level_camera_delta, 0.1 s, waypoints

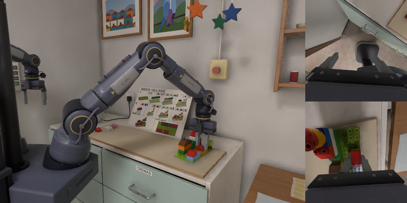R 226 348 849, 0 100 0, 75 0 -66, 30. L -646 188 1061, 0 100 0, 98 0 -21, 110. Base. Camera 400, 0 17 99, 100 0 0

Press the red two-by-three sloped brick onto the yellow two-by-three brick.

R500502500500500500510 L500500500500500500500 B500500501
